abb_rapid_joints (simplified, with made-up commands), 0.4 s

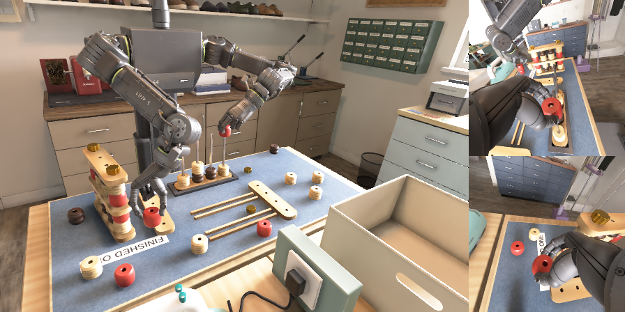R joints 97 12 -133 53 94 -81 168, 652 -239 127, 39 -4 -92, -49 -86 -17, 31, tips 12 15 104, 21 58 105, 5 60 105, -8 35 47, -18 35 43. L joints 68 49 -71 106 109 -64 -7, 432 77 207, -43 -20 -88, -43 90 1, 31, tips 13 -18 104, 20 -61 105, 6 -60 105, -8 -35 47, -18 -35 43. Torso joints 829. Base. Camera 1161 -347 526, -75 48 -45, 51 86 5
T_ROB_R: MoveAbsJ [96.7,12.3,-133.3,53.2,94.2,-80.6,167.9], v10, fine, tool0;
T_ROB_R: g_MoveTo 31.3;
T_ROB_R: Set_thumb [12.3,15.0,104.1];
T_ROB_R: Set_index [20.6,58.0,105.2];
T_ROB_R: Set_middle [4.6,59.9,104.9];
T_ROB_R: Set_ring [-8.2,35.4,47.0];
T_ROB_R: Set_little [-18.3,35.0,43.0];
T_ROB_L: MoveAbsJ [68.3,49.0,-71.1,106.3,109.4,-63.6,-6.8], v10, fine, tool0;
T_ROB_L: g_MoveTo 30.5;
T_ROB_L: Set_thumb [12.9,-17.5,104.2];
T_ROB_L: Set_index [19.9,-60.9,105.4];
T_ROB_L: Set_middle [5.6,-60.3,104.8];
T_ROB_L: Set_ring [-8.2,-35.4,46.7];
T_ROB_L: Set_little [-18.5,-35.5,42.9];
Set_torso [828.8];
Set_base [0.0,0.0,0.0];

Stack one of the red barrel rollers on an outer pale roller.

T_ROB_R: MoveAbsJ [96.8,12.3,-133.2,53.3,94.2,-80.6,167.9], v10, fine, tool0;
T_ROB_R: g_MoveTo 16.3;
T_ROB_R: Set_thumb [13.7,36.0,99.2];
T_ROB_R: Set_index [19.0,47.2,102.2];
T_ROB_R: Set_middle [5.2,49.8,101.8];
T_ROB_R: Set_ring [-8.2,35.1,47.2];
T_ROB_R: Set_little [-18.1,35.1,43.1];
T_ROB_L: MoveAbsJ [59.2,46.8,-75.9,100.2,105.3,-56.0,-16.6], v300, fine, tool0;
T_ROB_L: g_MoveTo 15.5;
T_ROB_L: Set_thumb [15.7,-46.3,94.1];
T_ROB_L: Set_index [18.1,-44.7,101.0];
T_ROB_L: Set_middle [5.0,-46.4,99.6];
T_ROB_L: Set_ring [-8.2,-35.1,46.8];
T_ROB_L: Set_little [-18.1,-35.1,43.0];
Set_base [0.1,0.1,0.0];
